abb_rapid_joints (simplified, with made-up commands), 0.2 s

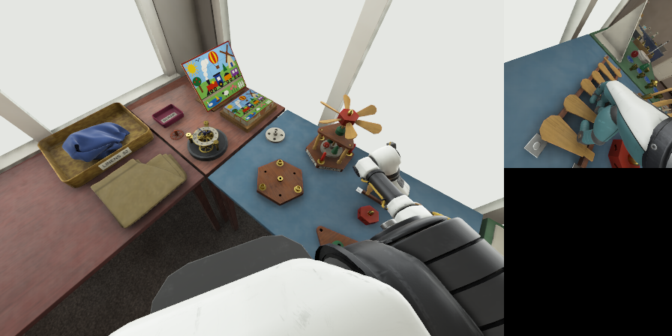R joints -6 46 70 19 -93 129, 205 -653 15, 0 0 -100, -76 -65 1, 24, tips 17 19 106, 17 74 108, 7 44 71, -10 40 63, -22 40 57. Torso joints 442. Base. Camera 57 -29 732, 52 -18 -83, -32 -95 0
MoveAbsJ [-5.9,45.9,69.8,19.0,-93.1,129.0], v10, fine, tool0;
g_MoveTo 24.5;
Set_thumb [16.6,19.4,106.3];
Set_index [16.5,74.1,107.6];
Set_middle [6.6,43.6,71.0];
Set_ring [-9.9,40.2,63.4];
Set_little [-21.6,39.9,56.5];
Set_torso [441.9];
Set_base [0.0,0.0,0.0];

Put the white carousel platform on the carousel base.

MoveAbsJ [-8.1,48.7,74.0,22.2,-95.3,130.6], v100, fine, tool0;
g_MoveTo 24.7;
Set_thumb [16.6,19.4,106.2];
Set_index [16.5,74.2,107.2];
Set_middle [6.6,43.6,73.3];
Set_ring [-9.9,40.1,64.7];
Set_little [-21.5,40.0,58.0];
Set_base [0.1,0.0,0.0];
